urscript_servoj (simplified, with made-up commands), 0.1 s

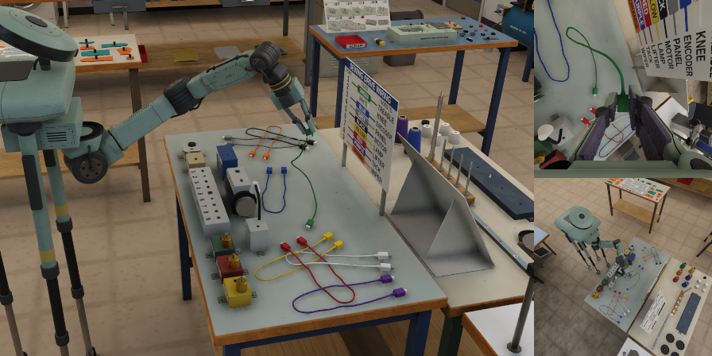R joints -21 115 69 63 -84 -96 65, 885 -148 314, 51 -6 -86, 81 -31 50, 18. Torso joints 580. Base. Camera 449 -1754 1060, 17 86 -49, 98 -19 1
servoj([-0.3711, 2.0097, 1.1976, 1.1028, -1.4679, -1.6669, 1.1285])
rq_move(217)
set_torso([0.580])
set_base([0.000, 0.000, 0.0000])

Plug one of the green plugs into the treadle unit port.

servoj([-0.3730, 2.0101, 1.1964, 1.1046, -1.4685, -1.6672, 1.1280])
rq_move(237)
set_base([-0.008, 0.011, 0.0001])
